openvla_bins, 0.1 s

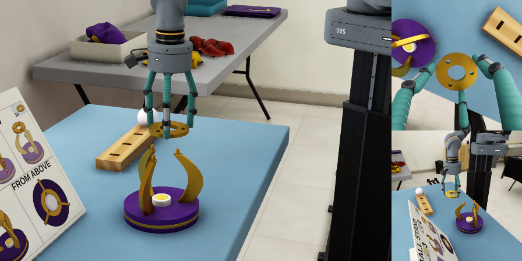R -62 -9 1410, -3 94 34, -84 -21 51, 92. Camera 614, 2 -94 -34

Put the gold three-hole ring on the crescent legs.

127 128 109 129 119 125 166
